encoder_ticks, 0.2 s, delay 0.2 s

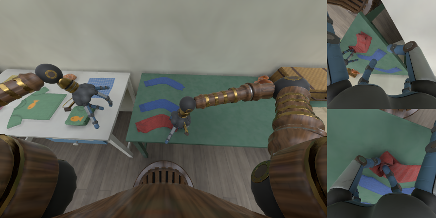R joints 44 82 -116 134 62 -73 39, 446 -95 823, 6 8 -100, 53 84 10, 14, tips 0 -17 179, 146 0 158, 0 17 179, -145 0 158. L joints 90 88 -95 125 106 -71 -54, 497 367 988, 4 -43 -90, -8 90 -43, 51, tips 0 35 179, 146 0 157, 0 -35 179, -146 0 158. Torso joints 315. Base. Head 0 56. Camera 106 2 1547, 56 0 -83, 1 -100 0
2545,2986,723,3575,2750,1221,2488,14,0,-17,179,146,0,158,0,17,179,-145,0,158,3074,3048,963,3466,3251,1243,1430,51,0,35,179,146,0,157,0,-35,179,-146,0,158,315,0,0,2048,2051,2686

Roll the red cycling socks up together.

2537,2985,726,3567,2754,1219,2487,2,0,-10,179,146,0,158,0,11,178,-146,0,158,3074,3048,963,3465,3251,1243,1430,51,0,36,179,146,0,158,0,-35,178,-146,0,158,314,0,0,2048,2052,2686
